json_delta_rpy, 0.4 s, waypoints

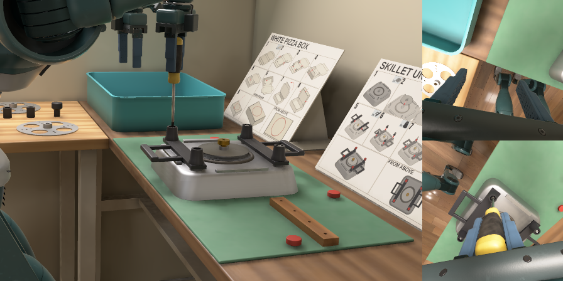R 396 32 1038, 0 0 -100, 76 65 0, 29. L 401 296 1011, 1 -1 -100, 0 -100 1, 80. Base. Camera -233 -1226 1241, 49 84 -25, 87 -49 6

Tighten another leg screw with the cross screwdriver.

{"right": {"position": {"x": 0.0, "y": 0.6, "z": 4.9}, "rotation": {"roll": 0.4, "pitch": 0.1, "yaw": -26.2}, "grip": 0.00}, "left": {"position": {"x": 0.1, "y": 0.0, "z": -0.2}}}
